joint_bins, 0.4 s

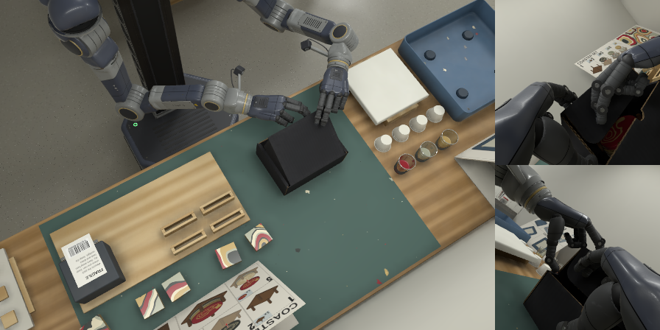R joints -32 19 -15 96 4 -29 1, 475 204 86, 51 54 -67, 45 49 75, 76, tips 15 1 124, 24 92 125, 6 93 125, -10 41 66, -21 39 59. L joints 74 37 -53 95 98 -65 -56, 521 259 120, 51 -49 -71, -51 50 -70, 74, tips 15 -4 122, 24 -93 125, 6 -92 125, -10 -40 66, -21 -39 59. Torso joints 469. Base. Camera 888 -237 1211, -29 21 -93, 51 86 3

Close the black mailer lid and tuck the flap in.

124 118 129 129 120 136 133 203 128 128 128 128 128 128 128 127 128 128 128 128 128 128 128 108 172 117 121 105 112 170 228 128 130 128 128 128 128 128 128 128 128 128 128 128 128 128 128 128 128 128
